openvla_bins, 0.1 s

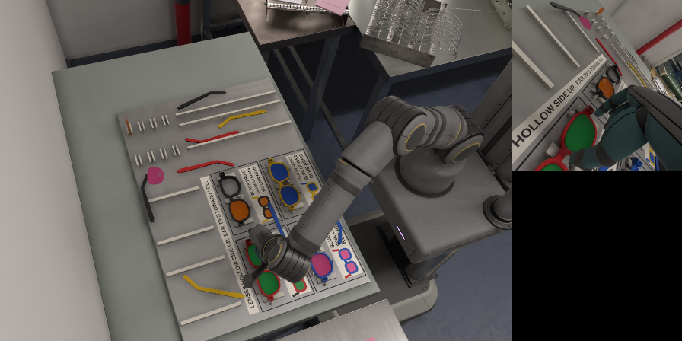R 6 180 1118, -4 51 86, -35 -81 47, 38, tips 13 5 105, 12 74 106, 5 36 62. Base. Camera 1088, 9 -52 -85

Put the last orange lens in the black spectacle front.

129 125 124 128 128 128 121 128 128 128 128 128 128 128 128 128 128 128 128
